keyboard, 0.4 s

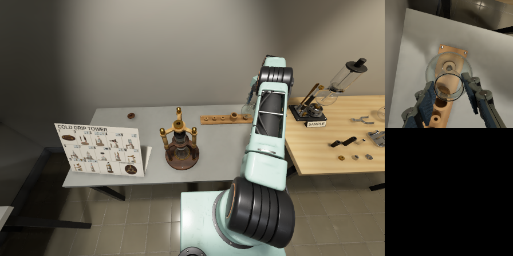R 384 696 683, 0 100 0, 52 0 -85, 46. Base. Camera 1575, 0 82 58, 100 0 0

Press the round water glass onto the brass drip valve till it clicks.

> a42 r60 s26 q2 x10
